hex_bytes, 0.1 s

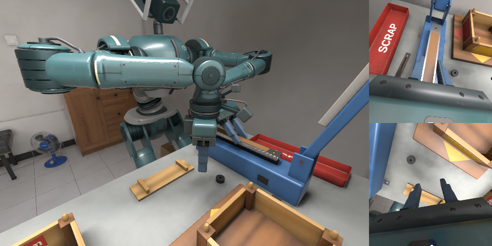R 41 255 349, -1 100 0, -12 0 -99, 46. L 173 265 474, 49 67 -56, -76 1 -65, 29. Base. Camera 1149, -1 40 91, 100 2 0

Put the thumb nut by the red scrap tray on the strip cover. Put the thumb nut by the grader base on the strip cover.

8008008008008008009567E6800818800800800FFF800800800
